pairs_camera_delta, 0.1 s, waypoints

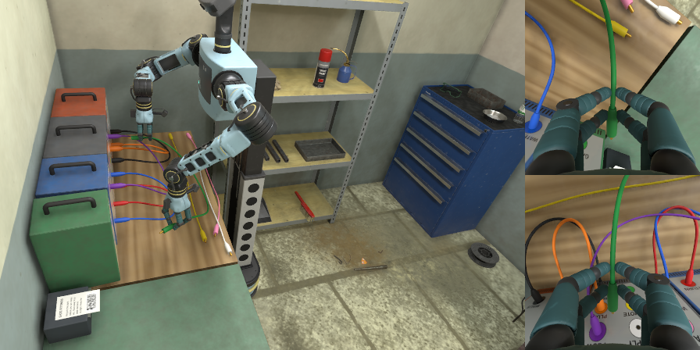R -490 -162 1522, -14 79 60, 19 62 -76, 4, tips 19 -10 130, 19 10 130, -19 13 131, -19 -13 131. L -296 163 1256, -14 80 59, 74 48 -47, 4, tips 18 11 130, 19 -9 130, -19 -13 131, -19 12 131. Base. Camera 1916, 13 -79 -60

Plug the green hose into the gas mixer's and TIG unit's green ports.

R: position x=-26 y=+73 z=-5 rotation rx=+0.4 ry=-5.0 rz=-3.5 grip=-4 thumb thumb_x=+0 thumb_y=+26 thumb_z=-16 index index_x=+0 index_y=-37 index_z=-27 middle middle_x=+0 middle_y=-40 middle_z=-29 ring ring_x=+0 ring_y=+41 ring_z=-30 | L: position x=-59 y=+42 z=+5 rotation rx=-2.9 ry=+16.1 rz=+12.6 grip=-4 thumb thumb_x=+0 thumb_y=-26 thumb_z=-16 index index_x=+0 index_y=+38 index_z=-29 middle middle_x=+0 middle_y=+41 middle_z=-30 ring ring_x=+0 ring_y=-41 ring_z=-30 | base forward=+0 left=+0 turn_left=+0.0
